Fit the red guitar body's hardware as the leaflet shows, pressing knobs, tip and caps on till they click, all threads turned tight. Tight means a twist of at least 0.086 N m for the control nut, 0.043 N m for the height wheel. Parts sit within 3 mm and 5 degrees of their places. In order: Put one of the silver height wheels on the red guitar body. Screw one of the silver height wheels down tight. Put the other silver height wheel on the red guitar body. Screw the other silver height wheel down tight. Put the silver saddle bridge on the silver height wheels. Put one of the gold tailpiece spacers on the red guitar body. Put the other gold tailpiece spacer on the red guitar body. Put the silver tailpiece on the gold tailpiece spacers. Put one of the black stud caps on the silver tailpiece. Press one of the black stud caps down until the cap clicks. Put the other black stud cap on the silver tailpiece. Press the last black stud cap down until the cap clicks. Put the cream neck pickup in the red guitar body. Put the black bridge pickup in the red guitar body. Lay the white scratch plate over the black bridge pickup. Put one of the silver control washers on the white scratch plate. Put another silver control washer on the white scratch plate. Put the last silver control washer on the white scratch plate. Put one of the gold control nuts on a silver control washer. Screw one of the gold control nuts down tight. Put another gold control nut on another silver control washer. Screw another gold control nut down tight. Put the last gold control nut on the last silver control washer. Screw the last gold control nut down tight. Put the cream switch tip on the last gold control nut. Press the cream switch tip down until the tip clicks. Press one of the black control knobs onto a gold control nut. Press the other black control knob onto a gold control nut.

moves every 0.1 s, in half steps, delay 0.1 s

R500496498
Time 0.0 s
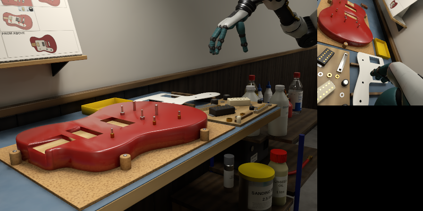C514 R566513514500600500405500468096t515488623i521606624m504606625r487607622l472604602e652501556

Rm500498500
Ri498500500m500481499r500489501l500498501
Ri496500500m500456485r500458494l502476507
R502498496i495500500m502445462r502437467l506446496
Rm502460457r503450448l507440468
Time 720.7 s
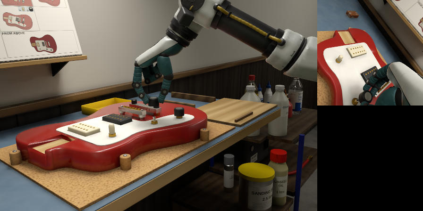C514 R499533415500600500402500521017t516530624i524562625m506561625r490543556l478542551e588514378

hold
R500498498
R500500498
R500502498
R502504498i497486495
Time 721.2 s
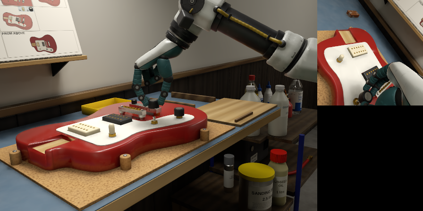C514 R499533415500600500402500521017t516530624i524562625m506561625r490543556l478542551e588514378

R502504498
R502506498
R500506498
R500508498
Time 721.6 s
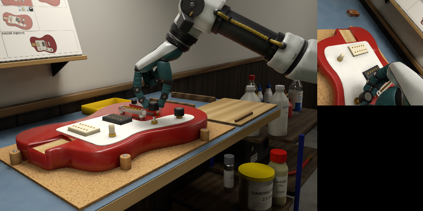C514 R499535415500600500402500521017t516530624i523563625m506561625r490543556l478542551e589515378

R500508498
R502508498
R502508498
R502508498
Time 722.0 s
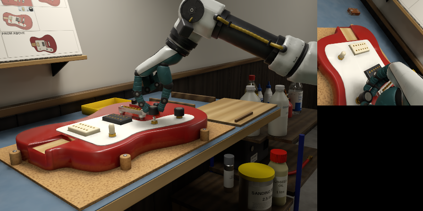C514 R499537415500600500402500521017t516530624i523563625m506561625r490543556l478542551e589515378

R502508498
R500508498
R500510496
R500510498
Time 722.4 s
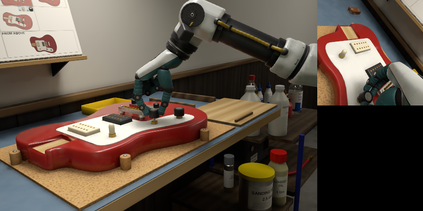C514 R499540415500600500402500521017t516530624i523563625m506561625r490543556l478542551e590516378

R502508498
hold
R500496498
R500496498
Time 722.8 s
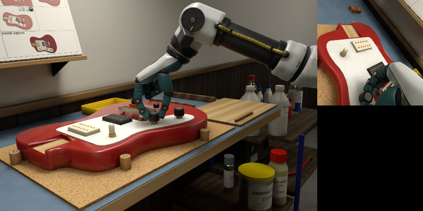C514 R499541415499600500402499521017t516530624i523562625m506561625r490543556l478542551e590516378

hold
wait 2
Rt501524492
R502498498t501526490m500489495
R502502498t501528489i498485494m500488494
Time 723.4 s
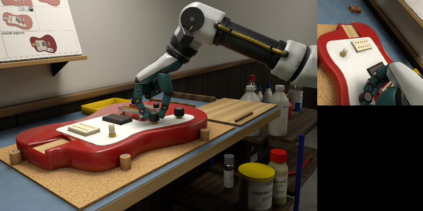C514 R499541415500600500402500521017t515530624i523562625m506561625r490543556l478542551e590516378

R502508498i498484494
R502512498t502529488
R502516498500498498500
R502520498
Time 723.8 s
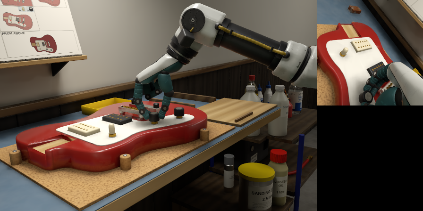C514 R499541415499600500402499520016t515530624i523562625m507561624r490543556l478542551e591516378

R500522498
hold
hold
R502504498500500498500
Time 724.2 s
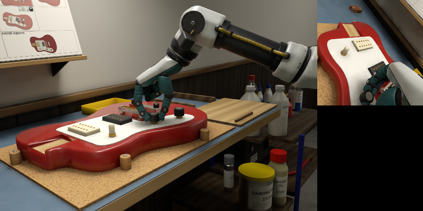C514 R499542415499600500402499520015t514531623i523561625m507560624r490543556l478542551e591516378

R502494498
R502492498
hold
Rt504526490i498487495m499490496
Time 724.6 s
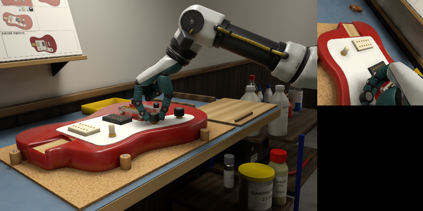C514 R499542415500600500402500520016t514530623i523562625m507560624r490543556l478542551e591516378

Rt504528489i498485495m499489496
hold
Rt502515496i499492498m499494498
Rt499500500i499500500m500500499
Rt500498500i500502500m500502500
Rt500497500i500504500m501504500
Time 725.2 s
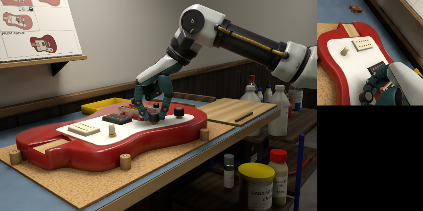C514 R499542415500600500402500520018t514529624i523562625m506561625r490543556l478542551e591516378

Rt500492500i500509500m500510500r500499502l500499501
R500496496i500509500m500510500r500497503l501497503
Rt500495500i500505500m499507500r500499505l500499504
Rt501499500m500502500r500499504l500499503
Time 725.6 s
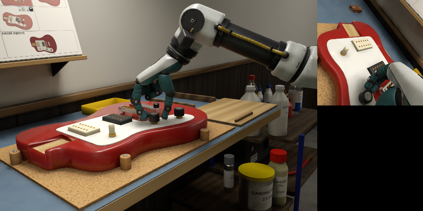C514 R499541415500600500402500520035t514522624i523572625m507572625r490541558l478540553e591516378

R500492498l500501504
R500484498r500500502l501499504
R502470498r500500502l501499504
R506454499r500500502
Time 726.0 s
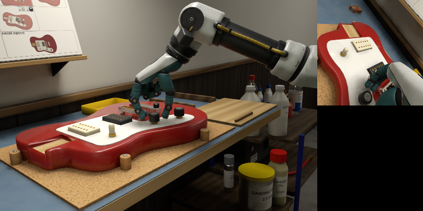C514 R499540415500600500402500520036t515521624i523572625m507573625r490541562l478540558e590515378

R510442499r500500502
R518438502r500500502
R528440505r500500502
R537444509
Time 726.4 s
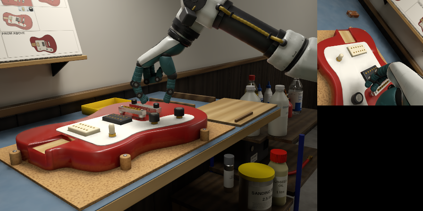C514 R501529416500600500402500520036t515521624i523572625m507573625r490541565l479539560e588514379

R549444512
R561442515
R568438518
R570436519
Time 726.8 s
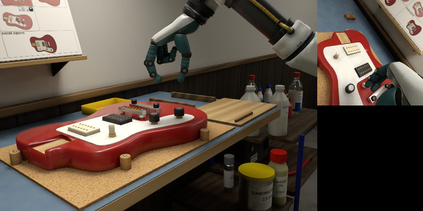C514 R512517419500600501402500520036t515521624i523572625m507573625r490541566l479539560e592516385

R567440516
R559448513
R545460510
R530470506
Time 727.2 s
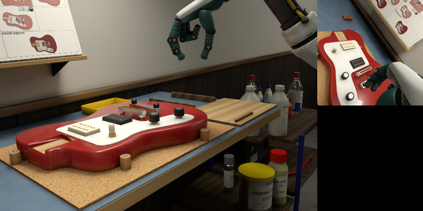C514 R525507422500600501402500520036t515521624i523572625m507573625r490541566l479539560e596516394

R516482502
hold
hold
hold
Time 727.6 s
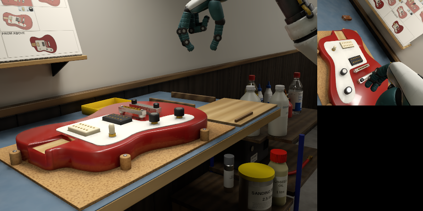C514 R528504423500600500402500520036t515521624i523572625m507573625r490541566l479539560e597515397

hold
hold
hold
R502498498
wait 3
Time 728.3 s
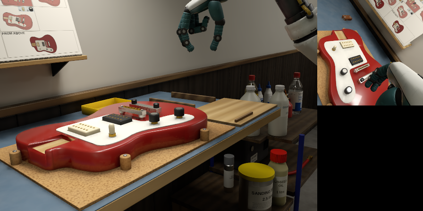C514 R528504423500600500402500520036t515521624i523572625m507573625r490541566l479539560e597515397

hold
hold
hold
hold
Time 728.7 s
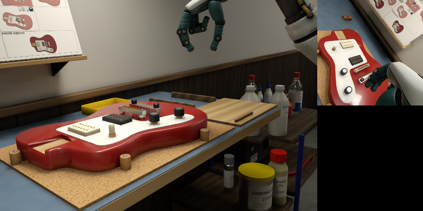C514 R528504423500600500402500520036t515521624i523572625m507573625r490541566l479539560e597515397

hold
hold
hold
hold
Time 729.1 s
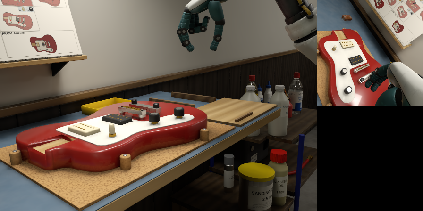C514 R528504423500600500402500520036t515521624i523572625m507573625r490541566l479539560e597515397

done
